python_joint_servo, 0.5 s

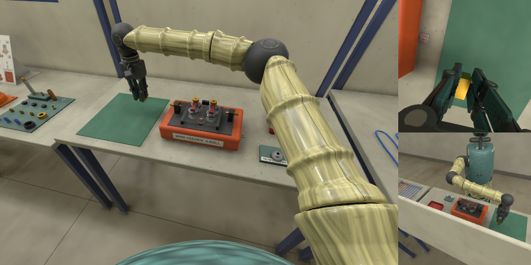R joints 103 7 83 70 104 90 -97, 834 157 111, -1 -1 -100, 36 93 -1, 19. Torso joints 501. Base. Head -7 44. Camera 132 -11 533, 71 -9 -70, -13 -99 0
arm.servo_j([1.790, 0.121, 1.455, 1.216, 1.811, 1.575, -1.692])
arm.gripper.move(0.019)
torso.move(0.501)
base.move(0.000, 0.000, 0.000)
head.move(-0.129, 0.770)

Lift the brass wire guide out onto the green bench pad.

arm.servo_j([1.728, 0.040, 1.423, 1.109, 1.771, 1.519, -1.722])
arm.gripper.move(0.010)
